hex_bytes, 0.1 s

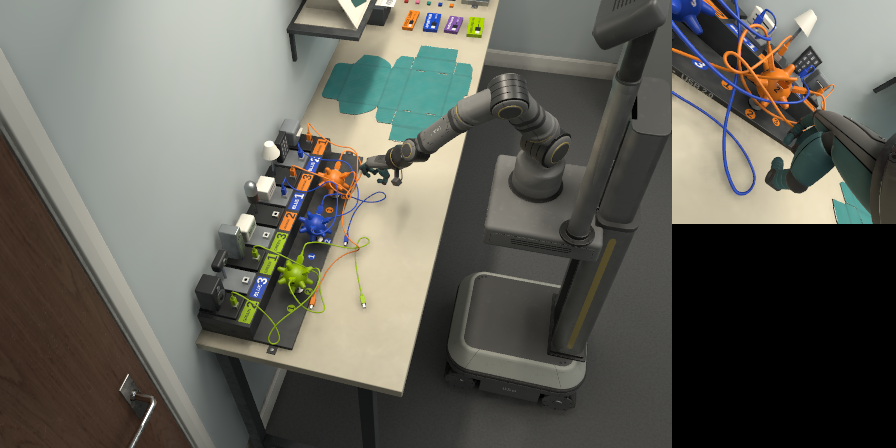R 15 1431 1358, -10 99 9, -84 -14 53, 12, tips 14 22 91, 14 57 91, 5 36 63. Base. Camera 1491, -5 77 64, 100 7 0

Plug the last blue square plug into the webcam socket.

8057FA847800800800D88800800800800800800800800800800800800
